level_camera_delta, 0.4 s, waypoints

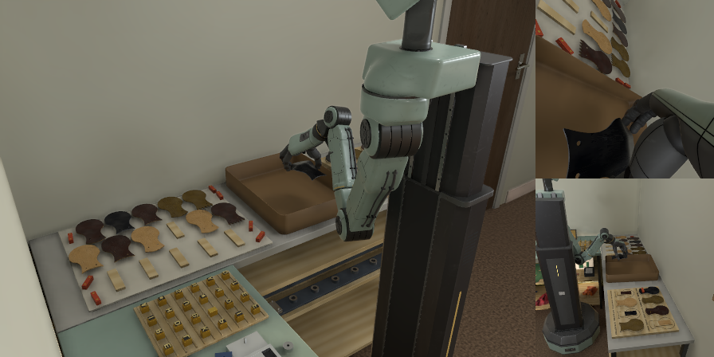R 111 718 1506, 10 89 45, -99 4 16, 84, tips 19 4 149, 31 108 150, 8 107 150, -13 48 78. Base. Camera 879, -1 45 89, 100 2 0

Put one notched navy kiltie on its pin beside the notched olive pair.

R509500503500500499497t500502500i500498500m500500500r500500500 B500500500
